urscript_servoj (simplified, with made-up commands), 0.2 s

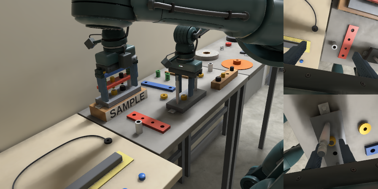R joints 79 11 -98 99 -102 82 0, 375 28 51, 0 0 -100, 100 -1 0, 39. L joints 116 58 -123 109 -81 76 -134, 431 289 152, 0 0 -100, 0 -100 0, 110. Torso joints 440. Base. Camera -59 717 456, 61 -65 -45, -75 -66 -7
right: servoj([1.3856, 0.1900, -1.7084, 1.7216, -1.7758, 1.4306, 0.0015])
right: rq_move(165)
left: servoj([2.0192, 1.0203, -2.1485, 1.9090, -1.4120, 1.3200, -2.3398])
left: rq_move(0)
set_torso([0.440])
set_base([0.000, 0.000, 0.0000])

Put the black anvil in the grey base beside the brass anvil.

right: servoj([1.4227, 0.2456, -1.6797, 1.8640, -1.7381, 1.4873, 0.1340])
set_base([0.000, 0.000, -0.0001])
